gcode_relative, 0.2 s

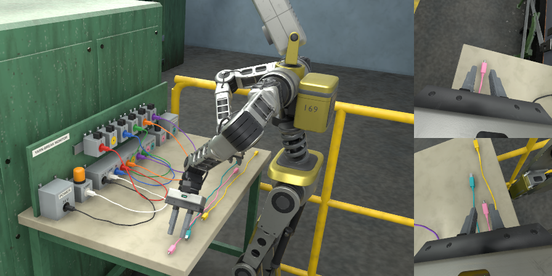R 220 -32 55, -3 -59 -81, -100 4 0, 28. L 197 518 56, -2 59 -81, 100 4 0, 29. Base. Camera -285 1478 809, 36 -85 -38, -91 -41 6

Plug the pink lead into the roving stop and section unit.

T1 G91 G1 X-0.1 Y0.3 Z0.4 A-0.2 B0.0 C-0.2 S27.6
T2 G91 G1 X0.4 Y0.1 Z-0.3
